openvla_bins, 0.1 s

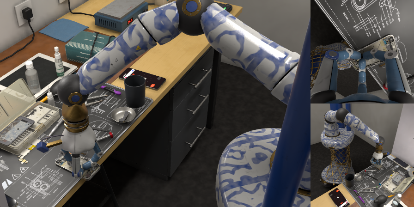R -196 177 1094, -3 83 56, 2 -56 83, 7, tips 0 -12 132, 9 5 132, -11 6 132. Camera 822, 0 -79 -62

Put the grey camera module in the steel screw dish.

128 127 127 128 128 128 0 128 128 128 128 128 128 128 128 128
